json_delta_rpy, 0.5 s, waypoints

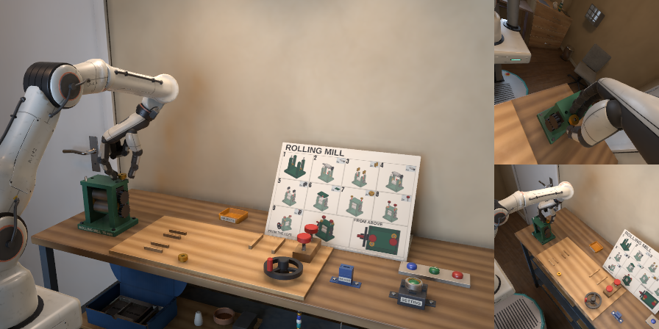R 597 108 181, 0 0 -100, -51 86 0, 30, tips 21 41 177, 34 91 178, 9 94 178, -14 57 88, -30 57 79. Base. Camera -478 -842 609, 87 41 -28, 43 -90 0

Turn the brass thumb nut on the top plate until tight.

{"arm": {"position": {"x": -24.9, "y": 11.0, "z": -0.9}, "rotation": {"roll": -0.1, "pitch": 0.1, "yaw": -0.2}, "grip": 0.23, "thumb": {"thumb_x": 0.1, "thumb_y": -0.9, "thumb_z": 0.0}, "index": {"index_x": 0.0, "index_y": 0.6, "index_z": 0.0}, "middle": {"middle_x": 0.0, "middle_y": -1.1, "middle_z": 0.0}, "ring": {"ring_x": 0.1, "ring_y": 0.3, "ring_z": 4.6}, "little": {"little_x": 0.2, "little_y": -1.7, "little_z": 5.1}}, "base": {"forward": 0.2, "left": 0.4, "turn_left": 0.1}}
